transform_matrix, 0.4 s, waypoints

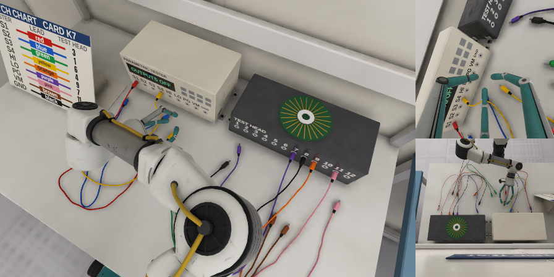R 669 -5 83, 77 -17 -61, -59 14 -79, 35, tips 0 -24 200, 20 12 199, -21 12 200. Base. Camera 386 -288 724, 40 21 -89, 47 -88 0
matrix: -0.220 -0.594 0.774 0.669 -0.975 0.140 -0.170 -0.005 -0.007 -0.793 -0.610 0.083; gripper: 0.035; thumb: 0.000 -0.024 0.200; index: 0.020 0.012 0.199; middle: -0.021 0.012 0.200
base: 0.000 0.000 0.000

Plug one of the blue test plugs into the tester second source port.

matrix: -0.451 -0.604 0.657 0.656 -0.893 0.308 -0.329 0.057 -0.004 -0.735 -0.678 0.072
